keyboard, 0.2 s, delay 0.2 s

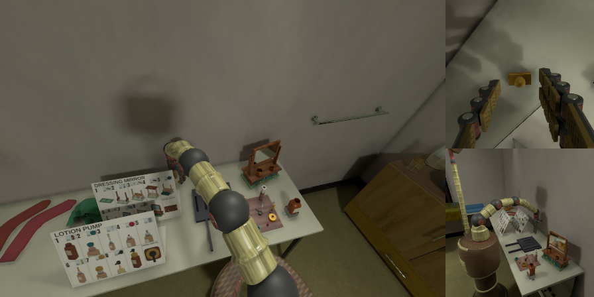R -295 963 723, 1 100 0, 85 -1 -52, 51. Base. Head -33 43. Camera 1015, 0 68 73, 100 0 0

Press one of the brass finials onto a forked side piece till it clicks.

> f11
